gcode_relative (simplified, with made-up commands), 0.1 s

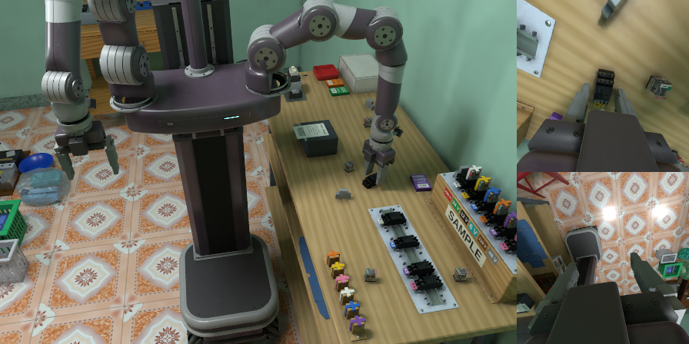R 305 -278 324, 0 0 -100, 0 -100 0, 94. L 145 520 37, 0 0 -100, -94 -34 0, 46. Base. Camera 1158 10 985, -75 10 -65, 15 99 -3

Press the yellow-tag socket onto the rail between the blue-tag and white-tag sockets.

T2 G91 G1 X0.0 Y-0.1 Z-3.4 A0.0 B0.3 C0.0 S46.2
